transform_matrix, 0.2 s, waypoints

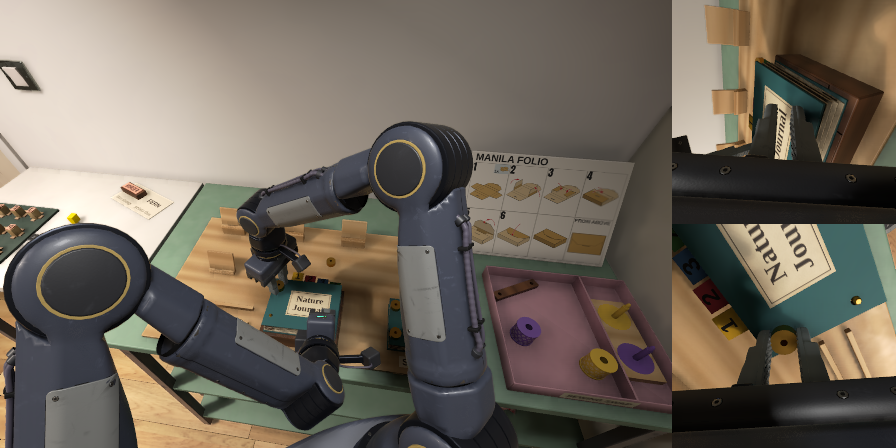R 477 -83 101, 0 0 -100, -55 84 0, 23. L 353 -147 106, 73 -38 -57, -51 26 -82, 12. Base. Camera 46 -34 714, 64 -29 -71, -41 -91 0
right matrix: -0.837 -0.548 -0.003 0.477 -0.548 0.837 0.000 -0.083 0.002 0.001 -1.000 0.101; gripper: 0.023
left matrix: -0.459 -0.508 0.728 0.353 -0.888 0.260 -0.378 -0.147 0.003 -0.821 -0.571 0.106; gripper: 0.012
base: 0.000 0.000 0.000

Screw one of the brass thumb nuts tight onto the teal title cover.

right matrix: -0.895 -0.447 -0.004 0.477 -0.447 0.895 0.000 -0.083 0.003 0.002 -1.000 0.101; gripper: 0.011
left matrix: -0.458 -0.518 0.722 0.353 -0.889 0.265 -0.374 -0.146 0.002 -0.813 -0.582 0.101; gripper: 0.013
